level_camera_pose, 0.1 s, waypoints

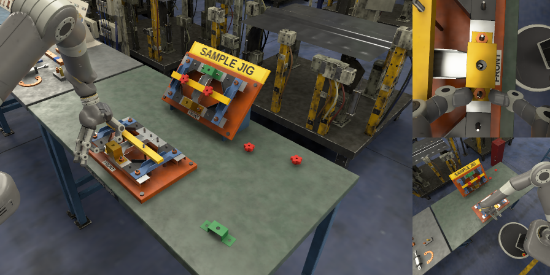R -351 750 930, 22 95 -23, -72 0 -70, 22, tips 0 -25 158, 30 110 168, 0 20 160, -30 110 168. Base. Camera 812, 1 60 80, 100 -1 0
R412688482522595477428500430022t500500500i500500500m500500500r500500500 B500500500

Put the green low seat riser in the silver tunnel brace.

R412687483522595477428500431023i500511492r500511492
